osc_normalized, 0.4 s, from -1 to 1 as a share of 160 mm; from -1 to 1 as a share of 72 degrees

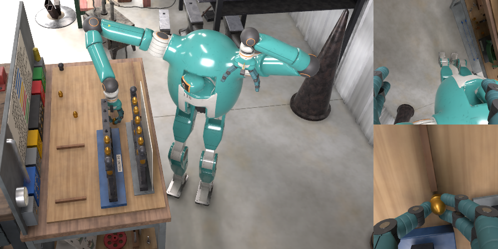R 323 -376 889, 0 -1 -100, -34 94 -1, 8, tips 0 -12 144, 12 15 146, -12 11 145. L 276 208 1275, 0 0 -100, 0 -100 0, 126, tips 0 75 145, 12 -74 147, -12 -74 147. Base. Camera 1637 293 2446, -66 -15 -73, -28 96 6

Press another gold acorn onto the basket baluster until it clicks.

[-0.001, 0.001, 0.231, 0.000, 0.000, 0.000, 1.00, 0.000, -0.056, 0.061, 0.000, 0.049, 0.040, 0.000, 0.050, 0.036, 0.000, 0.000, 0.000, 0.000, 0.000, 0.000, -1.00, 0.000, 0.000, 0.000, 0.000, 0.000, 0.000, 0.000, 0.000, 0.000, 0.000, 0.000, 0.000]
